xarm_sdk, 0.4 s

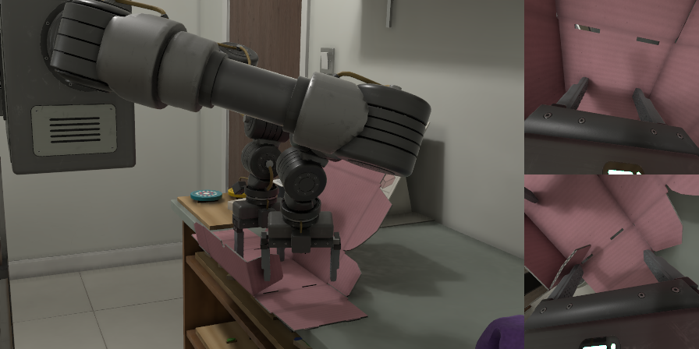R 428 -153 848, 15 25 -96, 91 -42 3, 109. L 429 33 815, 0 0 -100, 100 -3 0, 80. Camera -58 -1097 1264, 39 90 -22, 92 -39 2
right.set_servo_cartesian([428.1, -152.6, 847.9, 178.0, -16.9, 65.5])
right.set_gripper_position(839)
left.set_servo_cartesian([428.8, 32.9, 814.9, 180.0, 0.1, 88.0])
left.set_gripper_position(620)

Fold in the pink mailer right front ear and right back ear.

right.set_servo_cartesian([470.4, -201.6, 840.0, 185.8, -18.0, 70.6])
left.set_servo_cartesian([428.6, 33.5, 807.5, 179.8, 0.0, 88.0])
